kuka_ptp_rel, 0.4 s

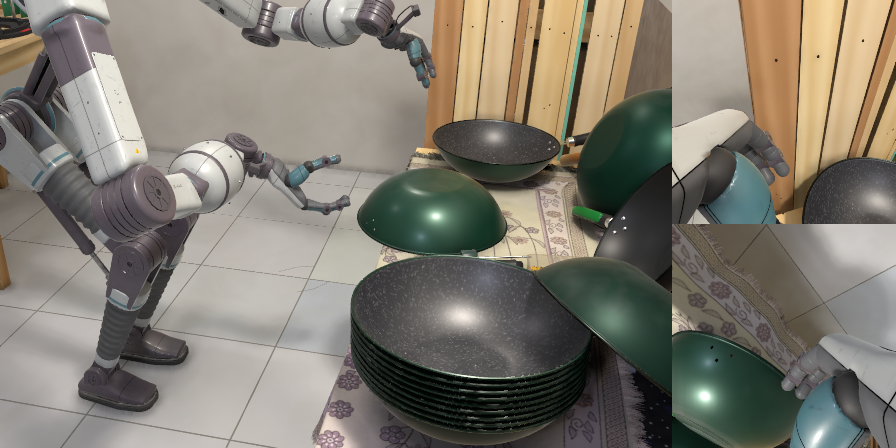R joints 64 29 -91 114 -35 -68 -95, 571 84 634, 92 34 20, 19 7 -98, 94, tips 22 1 153, 30 115 155, 6 116 154. L joints 54 54 -24 115 12 -100 124, 727 480 796, 51 -1 -86, -1 -100 0, 60, tips 21 -18 153, 30 -98 155, 5 -99 154. Torso joints 345. Base. Camera 923 -1478 1347, -20 87 -46, 97 23 2

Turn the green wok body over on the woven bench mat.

R: PTP_REL {A1 -3.86, A2 -0.73, A3 -2.24, A4 -15.25, A5 -26.94, A6 4.70, A7 21.39}
R: GRIP(62.1)
R: SET_thumb({thumb_x 0.0, thumb_y 13.3, thumb_z 0.0})
R: SET_index({index_x -0.1, index_y -13.0, index_z 0.0})
R: SET_middle({middle_x 0.0, middle_y -13.8, middle_z 0.0})
L: PTP_REL {A1 0.04, A2 0.02, A3 0.02, A4 0.04, A5 0.03, A6 -0.05, A7 -0.01}
